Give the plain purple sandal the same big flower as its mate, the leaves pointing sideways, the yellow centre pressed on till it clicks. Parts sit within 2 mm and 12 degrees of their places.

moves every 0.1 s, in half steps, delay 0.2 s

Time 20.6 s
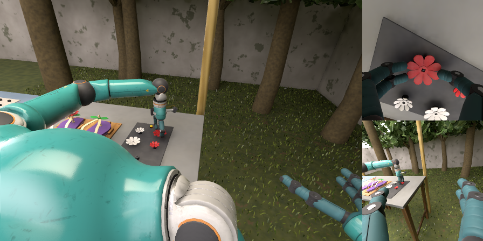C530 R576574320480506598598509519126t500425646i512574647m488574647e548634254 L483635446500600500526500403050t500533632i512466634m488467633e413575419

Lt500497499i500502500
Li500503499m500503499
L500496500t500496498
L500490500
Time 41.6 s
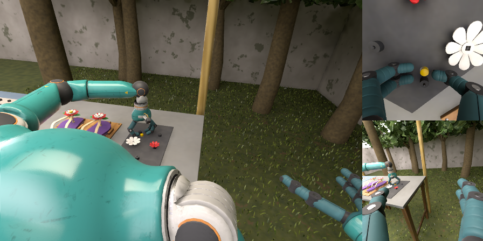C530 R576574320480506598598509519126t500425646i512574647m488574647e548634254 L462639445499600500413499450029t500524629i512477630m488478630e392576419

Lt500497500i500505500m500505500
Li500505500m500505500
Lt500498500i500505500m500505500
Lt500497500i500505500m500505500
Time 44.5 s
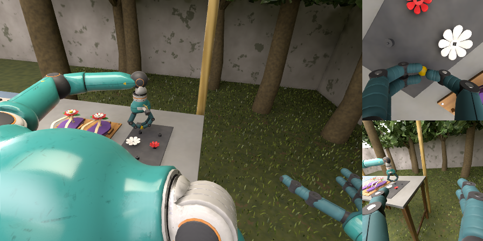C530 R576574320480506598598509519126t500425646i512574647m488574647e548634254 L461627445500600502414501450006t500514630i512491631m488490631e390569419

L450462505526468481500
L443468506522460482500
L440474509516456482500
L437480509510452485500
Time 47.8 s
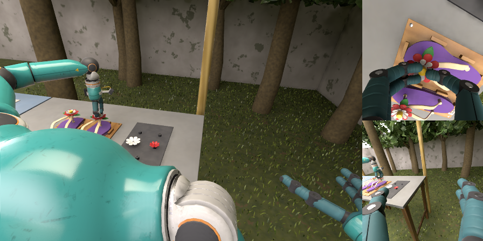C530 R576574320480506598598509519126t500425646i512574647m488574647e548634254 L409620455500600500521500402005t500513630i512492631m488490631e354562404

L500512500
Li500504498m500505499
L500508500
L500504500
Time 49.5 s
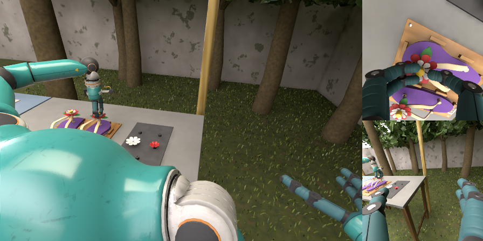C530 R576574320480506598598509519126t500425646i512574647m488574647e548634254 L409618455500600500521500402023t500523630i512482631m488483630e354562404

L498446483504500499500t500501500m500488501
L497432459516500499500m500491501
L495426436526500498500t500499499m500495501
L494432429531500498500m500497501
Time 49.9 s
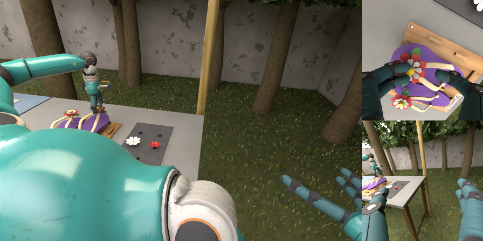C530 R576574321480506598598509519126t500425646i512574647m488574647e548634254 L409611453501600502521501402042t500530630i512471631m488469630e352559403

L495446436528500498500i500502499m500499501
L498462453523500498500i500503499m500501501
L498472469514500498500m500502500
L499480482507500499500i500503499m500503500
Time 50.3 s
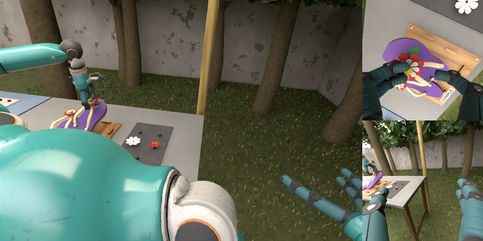C530 R576574320480506598598509519126t500425646i512574647m488574647e548634254 L408595439502597525521524405043t500529629i512470631m488466631e340550389

L499488490m500503500
hold
L500498500m500502500
Lm500502500
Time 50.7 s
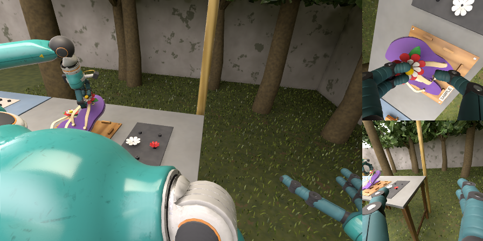C530 R576574320480506598598509519126t500425646i512574647m488574647e548634254 L407592435503595531521529407041t500529629i512473630m488469631e339549386

Lm500502500
hold
hold
Li500499500m500501499
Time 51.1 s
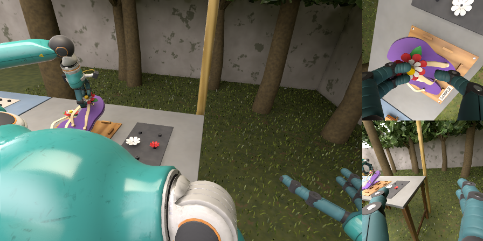C530 R576574320480506598598509519126t500425646i512574647m488574647e548634254 L407591435503595530521529407039t500529630i512473630m488472631e339549386

hold
hold
hold
hold
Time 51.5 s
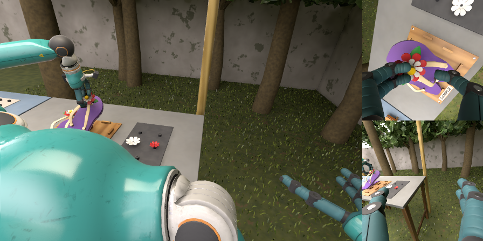C530 R576574320480506598598509519126t500425646i512574647m488574647e548634254 L407591435503595530521529407039t500529630i512473630m488473631e339549386

hold
hold
hold
Lm500500499
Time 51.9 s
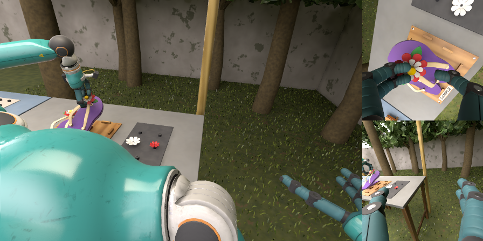C530 R576574320480506598598509519126t500425646i512574647m488574647e548634254 L407591435503595530521529407039t500529630i512473630m488473631e339549386

hold
hold
hold
hold
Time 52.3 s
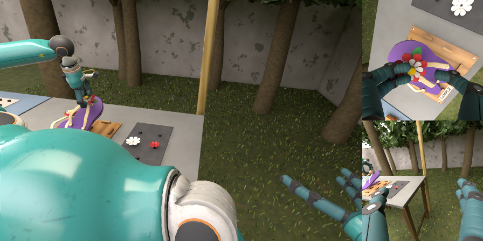C530 R576574320480506598598509519126t500425646i512574647m488574647e548634254 L407591435503595530521529407039t500529630i512473630m488473630e339549386

Lm500499500
Lt500495500i500504500m500505500
hold
L500500503i500504501m500505500
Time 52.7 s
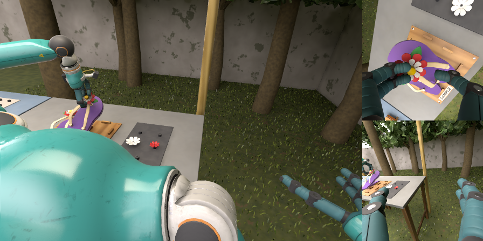C530 R576574320480506598598509519126t500425646i512574647m488574647e548634254 L407591435503595530521529407039t500529630i512473630m488472630e339549386

L500500506499498499500t500497500i500504501m500505500
L500500506496498498500i500505500m500505500
L498500507494498497500t500498500i500505500m500505500
L500500508494498497500t500497500i500505500m500506500
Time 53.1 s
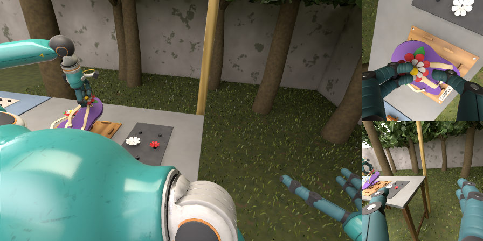C530 R576574320480506598598509519126t500425646i512574647m488574647e548634254 L407592436503595530522528407029t500523630i512478631m488478631e339549387

L500502511494498497500t500497500i500505500m500506499
L501504513494498497500t500496500i500505500m500506499
L500504511493498495500t500496500i500505500m500506499
L500504511493498495500t500496500i500505500m500506499
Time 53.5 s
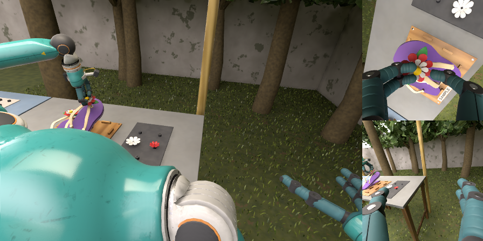C530 R576574320480506598598509519126t500425646i512574647m488574647e548634254 L407592438505596526524524406021t500521630i512483631m488483632e340550388

L501506513493498495500t500496500i500505500m500506499
L499508514494498497500t500496500i500505500m500506499
L498508513494498497500t500496499i500505500m500506499
L500508511493498495500t500495499i500505500m500506499
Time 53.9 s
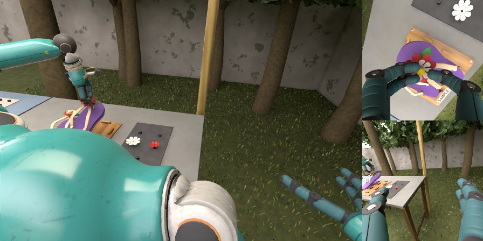C530 R576574320480506598598509519126t500425646i512574647m488574647e548634254 L407593440507598521526518405011t500516630i512488631m488489631e341551389

L500510511492498497500t500498500i500505500
L500510511493498498500t500499499i500500499m500502498
L500508511494498497500t500498498i500500499m500503497
L500508508496498496500
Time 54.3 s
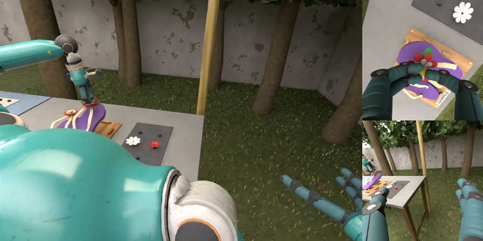C530 R576574320480506598598509519126t500425646i512574647m488574647e548634254 L407596443510598515528512405002t500513630i512495631m488492633e342552392

L500508506497498497500t500496498i500502499m500506497
L500506506t500497499
L501504504497500500500m500505497
Li500502500
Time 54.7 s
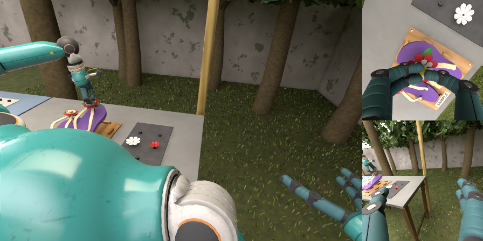C530 R576574320480506598598509519126t500425646i512574647m488574647e548634254 L407597445512599512530508405000t500511628i512494630m488493632e342553392

Lt500499500m500504497
hold
hold
Lt500499500
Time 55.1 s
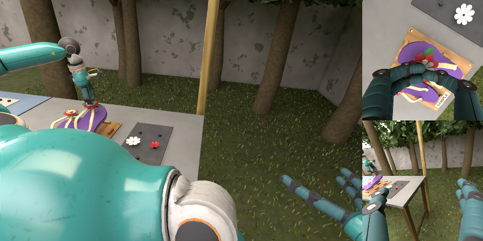C530 R576574320480506598598509519126t500425646i512574647m488574647e548634254 L407598445512599511530507405000t500509628i512497629m488494632e343553393

hold
hold
L498502504499500499500t500499500
L498506507497500497500i500501500
L500512511494500497500e504500504
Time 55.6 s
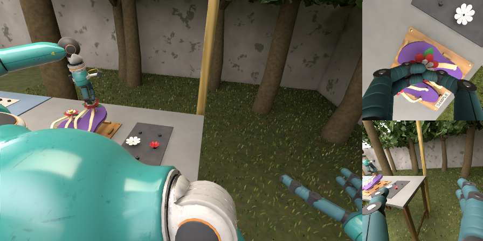C530 R576574320480506598598509519126t500425646i512574647m488574647e548634254 L407598446512599511530507405000t500509627i512497630m488494632e343553393

L499518514493500495500e507500507
L499522514493500495500
L499526514494500497500
L500528511493500498500
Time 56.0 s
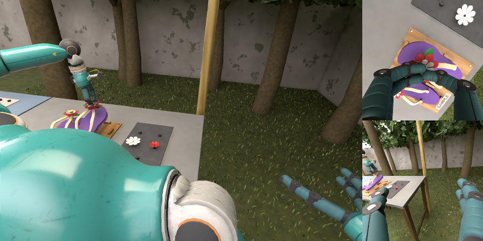C530 R576574320480506598598509519126t500425646i512574647m488574647e548634254 L407601448515599507530502405000t500508627i512497630m488494632e344554394

L500528508493500501500
L503526509496500504500
L503524509497498506500
L501524510498498507500
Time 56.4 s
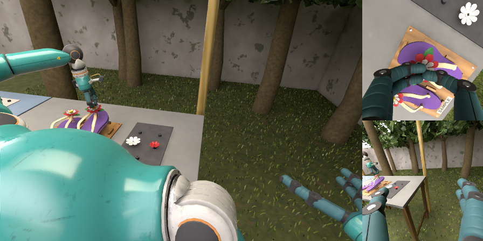C530 R576574320480506598598509519126t500425646i512574647m488574647e548634254 L407607450515599502530498405000t500508627i512497630m488494632e345556396

L502524511500498508500
L504524510500498508500m500505497
L503524509498500510500
L501522507498500510500t500499501
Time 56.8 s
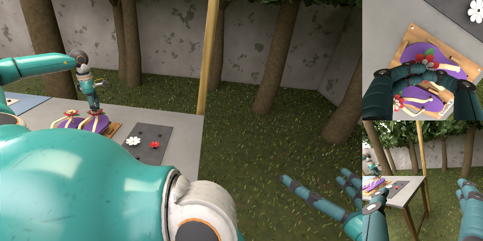C530 R576574320480506598598509519126t500425646i512574647m488574647e548634254 L408612453510600501531498405000t500508627i512497630m488494632e349559400

L503520506498498507500
L503520506500498506500
L501518504500500506500
L500514503500500506500
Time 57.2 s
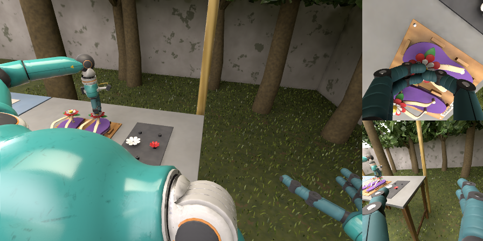C530 R576574320480506598598509519126t500425646i512574647m488574647e548634254 L408617455504600501532499405000t500507627i512497630m488494633e352561403

L501510501498500504500
L500506500
hold
hold
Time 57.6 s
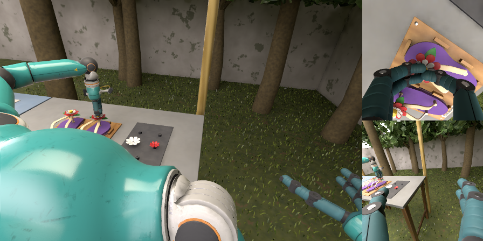C530 R576574320480506598598509519126t500425646i512574647m488574647e548634254 L408619456500600500532500405000t500507627i512497630m488494633e353562404

Lt500502501i500499500m500502497
L500502500t500511504i500488502m500492499
Lt500520503i500481501m500480499
Lt500523503i500478500m500481499
L500500500t500519502i500484500m500483499
Lt500511500i500486500m500482500
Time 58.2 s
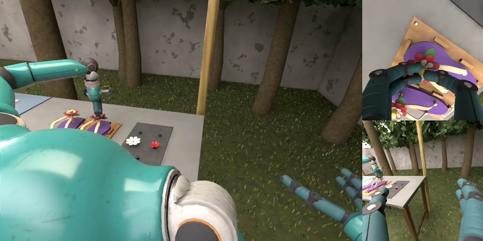C530 R576574320480506598598509519126t500425646i512574647m488574647e548634254 L408620456500600500532499405016t500519629i512485631m488487630e354562404

Lt500504500i500493500m500480501
Li500494500m500480502
Lt500500501m500482503
Lm500484504
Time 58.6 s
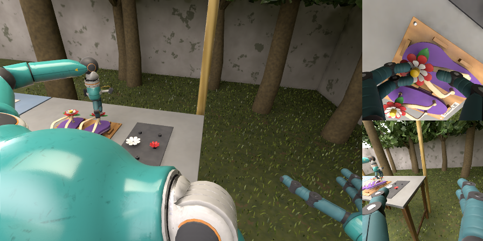C530 R576574320480506598598509519126t500425646i512574647m488574647e548634254 L409619455500600500532500405043t500532629i512470630m488474626e353562404

Lm500485505
Lm500486507
Lm500486507
Li500500501m500486508
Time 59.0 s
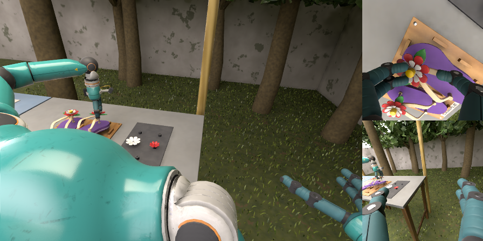C530 R576574320480506598598509519126t500425646i512574647m488574647e548634254 L409619455500600500532500405046t500532630i512468630m488469626e353562404

Li500501500m500486508
Li500502500m500486508
L499508501m500485509
L500508497
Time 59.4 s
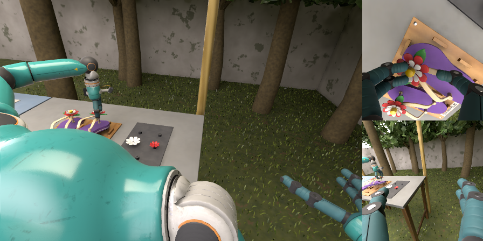C530 R576574320480506598598509519126t500425646i512574647m488574647e548634254 L409618455500600500532500405046t500532630i512468631m488469628e353562404

L502508493
L505510490m500485507
L505510487
L503510489
